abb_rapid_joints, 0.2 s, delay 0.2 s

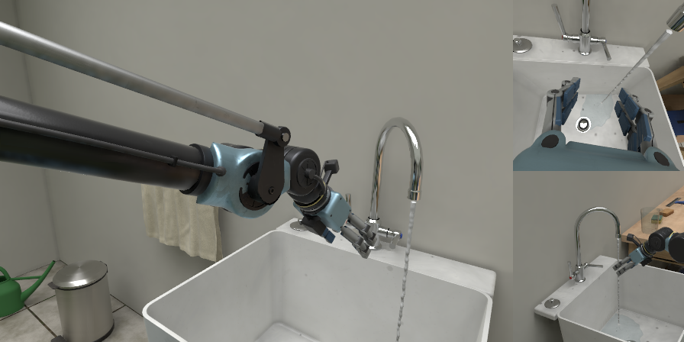R joints -33 -5 110 -1 44 1, 806 350 981, 60 38 -71, 53 -85 0, 76. Camera 536 -263 1293, 12 96 -25, 99 -13 -1
MoveAbsJ [-32.9,-5.4,109.7,-1.1,44.2,0.9], vmax, fine, tool0;
g_MoveTo 76.3;

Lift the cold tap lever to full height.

MoveAbsJ [-32.6,5.3,119.6,-3.1,44.2,3.8], vmax, fine, tool0;
g_MoveTo 7.4;
